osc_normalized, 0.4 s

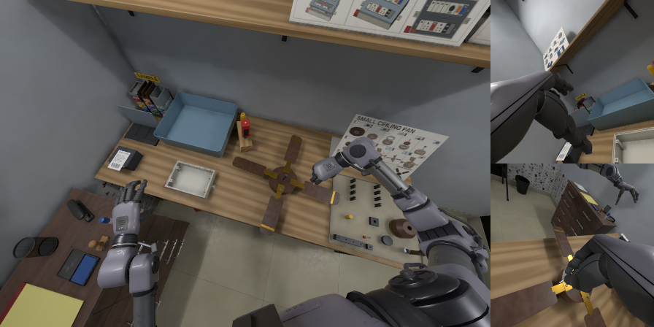R 331 -398 213, -4 -1 -100, -9 100 0, 0, tips 15 38 124, 21 53 125, 5 53 125, -12 43 56, -28 40 51. L 448 280 328, 70 -13 -71, -70 12 -71, 96, tips 15 12 123, 26 -105 124, 5 -106 125, -16 -106 122, -40 -102 103. Base. Head -18 66. Camera 217 -18 915, 39 -13 -91, -31 -95 0

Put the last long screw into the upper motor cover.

[0.000, 0.000, 0.000, 0.000, 0.000, 0.000, 1.00, 0.000, 0.000, 0.000, 0.000, 0.000, 0.000, 0.000, 0.000, 0.000, 0.000, 0.000, 0.000, 0.000, 0.000, 0.000, 0.000, 0.000, 0.000, 0.000, 0.000, 0.000, -1.00, 0.000, 0.000, 0.000, 0.000, 0.000, 0.000, 0.000, 0.000, 0.000, 0.000, 0.000, 0.000, 0.000, 0.000, 0.000, -0.003, 0.005, 0.169, 0.000, 0.000]
